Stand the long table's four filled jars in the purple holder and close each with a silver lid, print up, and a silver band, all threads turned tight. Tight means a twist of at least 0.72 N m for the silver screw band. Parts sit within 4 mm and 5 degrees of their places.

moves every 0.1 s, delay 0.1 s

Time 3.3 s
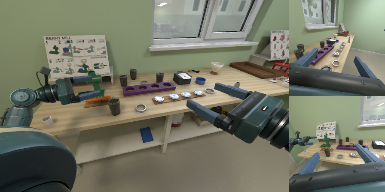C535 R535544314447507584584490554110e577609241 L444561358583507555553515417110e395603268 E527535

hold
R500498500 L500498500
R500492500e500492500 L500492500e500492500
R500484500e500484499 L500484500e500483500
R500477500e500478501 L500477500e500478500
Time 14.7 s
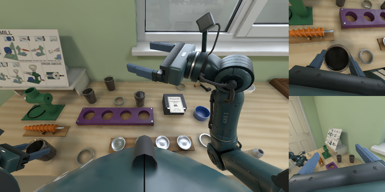C547 R493540325414507551551490586110e563605278 L391621291520581555594500467065e406597193 E500547

L541488528500503500500
L543493533501503499500
L543496534501504499500e494519540
L544497534500504500500e511528549
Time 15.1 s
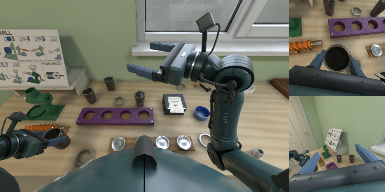C547 R492540325414507551551490586110e563605278 L408616302522581554593500463065e401601203 E500547

L546498531500503500500e532533552
L549497527500503499500e546532548
L552497523500504499500e545524541
L552497520501504500500e542515533
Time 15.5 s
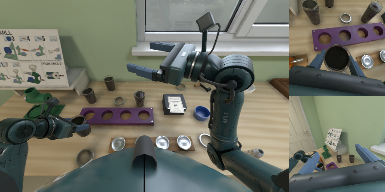C547 R492540325414507551551490586110e563605278 L427615315524581553591500458065e412613224 E500547

L547498520501503500500e541510529
L541498520500503499500e545507528
L532498517e542503523
L523498513500502500500e533501515
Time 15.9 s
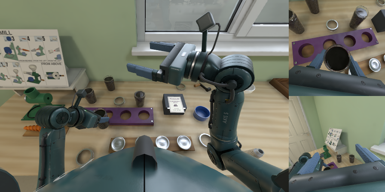C547 R492540325414507551551490586110e563605278 L448615324527581552589500454065e431618238 E500547

L511498507e518500507
Le506500502
L500499499
L500499499
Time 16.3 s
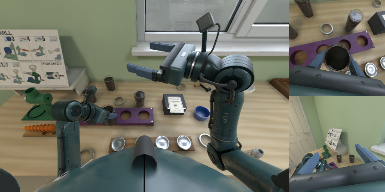C547 R492540325414507551551490586110e563605278 L454615328528581552588500452065e440619242 E500547

hold
hold
hold
hold
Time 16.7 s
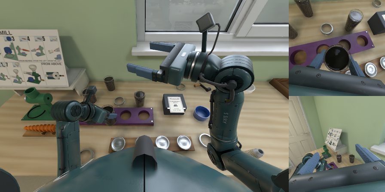C547 R493540325414507551551490586110e563605278 L454615328528581552588500452065e440619242 E500547

L507499505
L516499511500500499500e505500510
L522499516e502499514
L524499518e502498517
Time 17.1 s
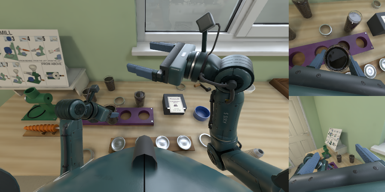C547 R493540325414507551551490586110e563605278 L457615330528581551588500452065e441618244 E500547

L526499519e502498518
L527501519e500498518
L519509513e498499507
L510518507e498501495
